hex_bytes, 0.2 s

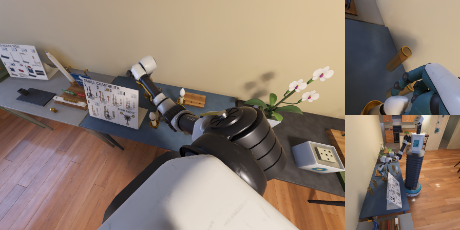R -186 562 619, 0 100 0, -49 0 87, 7, tips 0 31 125, 31 60 125, 6 45 69, -10 41 63, -21 40 57. Base. Head -44 57. Camera 1547, 0 84 54, 100 0 0

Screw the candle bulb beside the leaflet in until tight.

8047FB800800800800FFF8147FD7F07D28207F6800800800800800800800800800800800800800800
